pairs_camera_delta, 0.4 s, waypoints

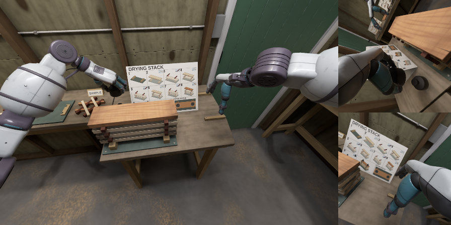R 215 -60 591, -16 68 72, -15 -74 66, 119, tips 21 -14 152, 30 128 154, 6 130 155. L -291 -125 686, 2 35 94, -100 -3 3, 58, tips 23 -16 154, 30 -96 155, 6 -94 155. Base. Camera 1467, 0 -69 -73

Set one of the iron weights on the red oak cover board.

R: position x=+0 y=+0 z=-1 rotation rx=+0.1 ry=+0.0 rz=+0.0 thumb thumb_x=+0 thumb_y=+1 thumb_z=+0 index index_x=+0 index_y=+2 index_z=+0 middle middle_x=+0 middle_y=+0 middle_z=+0 | L: position x=+123 y=+13 z=-82 rotation rx=-0.5 ry=+7.2 rz=+7.1 grip=-15 thumb thumb_x=+0 thumb_y=-40 thumb_z=-10 index index_x=-1 index_y=+27 index_z=-6 middle middle_x=+1 middle_y=+14 middle_z=-5 | base forward=+0 left=+0 turn_left=+0.0
